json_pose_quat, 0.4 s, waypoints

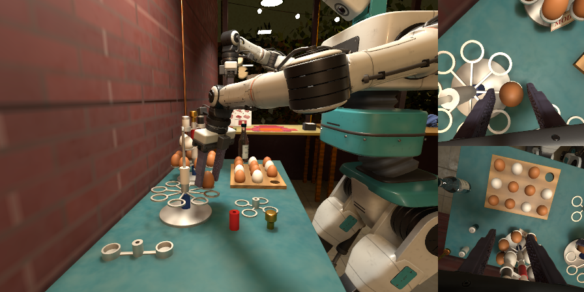R 441 -280 308, 0 0 -100, 0 100 0, 56. L 524 24 90, 19 -18 -97, -68 -74 0, 59. Base. Camera 483 698 339, 1 -98 -21, -100 0 -1
{"right": {"position": [0.441, -0.280, 0.308], "rotation": [0.001, 0.000, -1.000, 0.002], "gripper": 0.056}, "left": {"position": [0.524, 0.024, 0.090], "rotation": [0.049, 0.924, -0.360, 0.120], "gripper": 0.059}, "base": [0.000, 0.000, 0.000]}

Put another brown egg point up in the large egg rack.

{"left": {"position": [0.522, 0.023, 0.125], "rotation": [0.053, 0.924, -0.354, 0.136]}}
